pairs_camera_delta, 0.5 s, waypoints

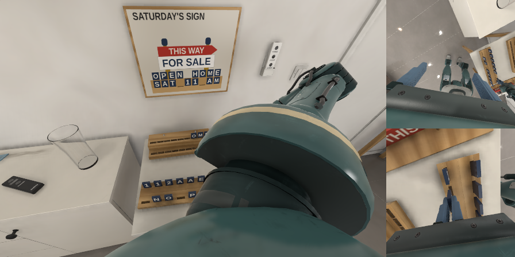R 142 207 639, 1 77 64, 11 64 -76, 7. L -387 105 42, 0 77 64, 53 -55 65, 110. Base. Head -58 40. Camera 648, 0 -77 -64

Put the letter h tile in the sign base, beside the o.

R: position x=-58 y=-80 z=+17 rotation rx=+0.6 ry=+1.3 rz=-3.0 grip=-7 | L: position x=+0 y=+0 z=+0 | base forward=+0 left=+0 turn_left=+0.0 | head pan=+0.1 tilt=+0.0
